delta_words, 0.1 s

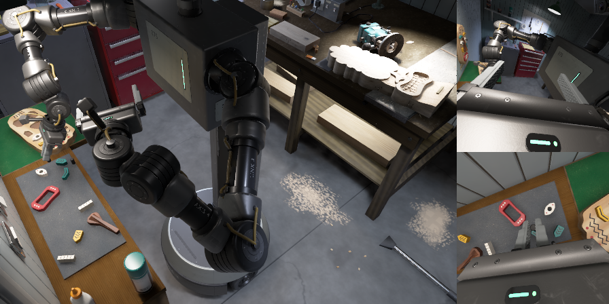R -630 919 829, -42 87 -27, -53 0 85, 12. L -265 506 629, -30 7 95, 95 -12 30, 110. Base. Camera 1056, 0 74 68, 100 0 0

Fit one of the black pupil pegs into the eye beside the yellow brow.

R left 33 away 46 cw 4 close 12 L right 0 B500500500
